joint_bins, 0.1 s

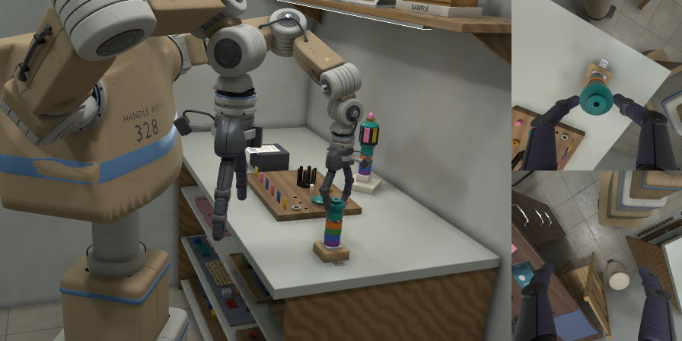R joints 135 40 -106 124 -83 35 81, 313 -265 354, 0 0 -100, 0 100 0, 126, tips 0 -74 146, 0 74 147. L joints 107 30 -131 84 -58 17 -157, 448 316 151, 0 0 -100, -51 -86 0, 48, tips 0 32 146, 0 -33 147. Torso joints 536. Base. Camera 489 -1042 701, -17 93 -34, 98 20 5

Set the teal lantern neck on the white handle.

128 128 128 128 128 128 128 255 128 128 128 128 128 128 128 128 128 128 128 128 128 112 128 130 128 128 126 128 128 128 128 128
